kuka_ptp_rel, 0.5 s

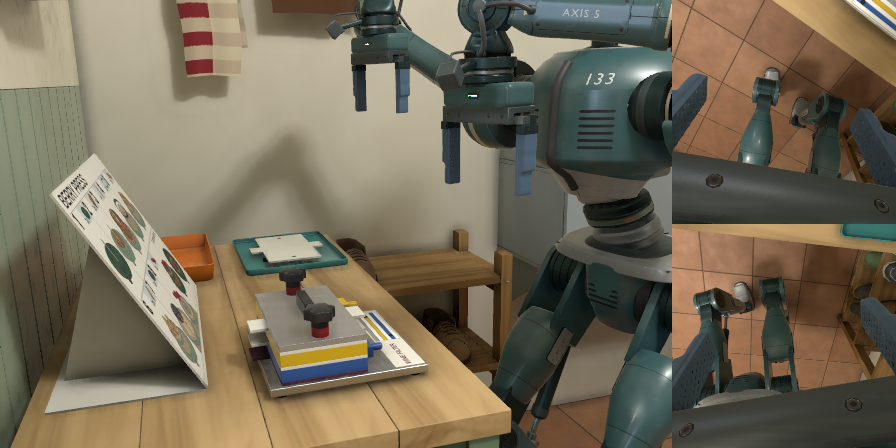R joints 146 51 -114 111 -51 98 -124, 353 -221 324, 0 0 -100, 0 -100 0, 110. L joints 111 34 -93 94 108 -98 61, 461 135 243, 0 0 -100, 0 -100 0, 110. Torso joints 353. Base. Camera 1064 702 381, -53 -81 -23, -83 56 -4

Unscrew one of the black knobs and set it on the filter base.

R: PTP_REL {A1 0.25, A2 0.13, A3 0.10, A4 0.31, A5 0.12, A6 0.06, A7 0.23}
L: PTP_REL {A1 0.15, A2 0.20, A3 0.08, A4 0.44, A5 0.06, A6 -0.01, A7 0.26}
SET_base({forward 88.6, left -27.9, turn_left 0.25})
